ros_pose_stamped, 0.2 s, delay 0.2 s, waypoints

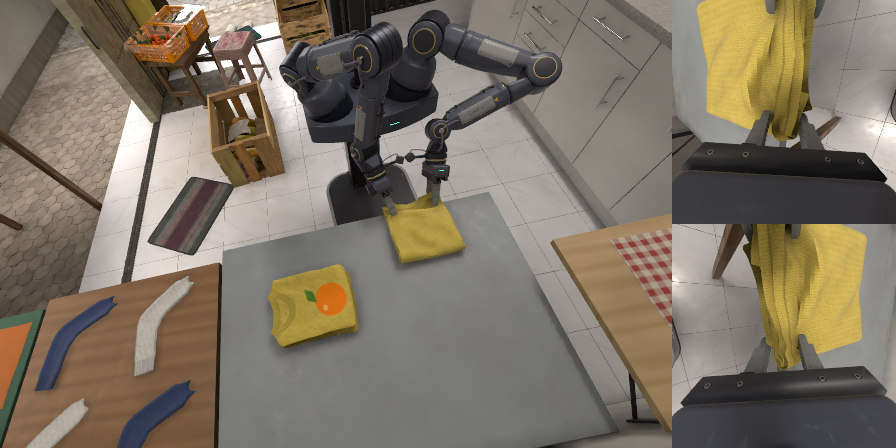R 435 -26 11, 61 21 -77, 78 0 62, 39. L 435 113 9, 60 -21 -77, -79 0 -61, 39. Base. Camera 998 -206 911, -53 -1 -85, 20 97 -14
right_pose: {position: {x: 0.4350, y: -0.0263, z: 0.0105}, orientation: {x: 0.639, y: 0.689, z: 0.302, w: 0.160}}
right_gripper: {position: 0.0394}
left_pose: {position: {x: 0.4346, y: 0.1133, z: 0.0095}, orientation: {x: -0.642, y: 0.689, z: -0.299, w: 0.159}}
left_gripper: {position: 0.0391}
base: {forward: 0.0000, left: 0.0000, turn_left: 0.000}

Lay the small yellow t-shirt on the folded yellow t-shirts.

right_pose: {position: {x: 0.4288, y: -0.0267, z: 0.0099}, orientation: {x: 0.639, y: 0.689, z: 0.302, w: 0.160}}
right_gripper: {position: 0.0393}
left_pose: {position: {x: 0.4298, y: 0.1132, z: 0.0087}, orientation: {x: -0.641, y: 0.688, z: -0.298, w: 0.160}}
left_gripper: {position: 0.0390}
base: {forward: 0.0002, left: 0.0000, turn_left: 0.000}
